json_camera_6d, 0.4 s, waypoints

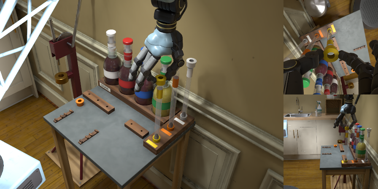R 65 -61 999, -4 78 63, -93 19 -30, 29, tips 0 -27 175, 30 94 176, 0 25 177, -30 94 176. Camera 935, 1 -77 -63
{"arm": {"position": [0.065, -0.061, 0.999], "rotation": [0.358, 0.599, -0.716, -0.933, 0.194, -0.304], "gripper": 0.029, "thumb": [0.000, -0.027, 0.175], "index": [0.030, 0.094, 0.176], "middle": [0.000, 0.025, 0.177], "ring": [-0.030, 0.094, 0.176]}}

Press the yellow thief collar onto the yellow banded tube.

{"arm": {"position": [0.065, -0.052, 1.005], "rotation": [0.357, 0.599, -0.717, -0.933, 0.194, -0.304], "gripper": 0.014, "thumb": [0.000, -0.001, 0.165], "index": [0.030, 0.094, 0.176], "middle": [0.000, -0.015, 0.158], "ring": [-0.030, 0.094, 0.176]}}
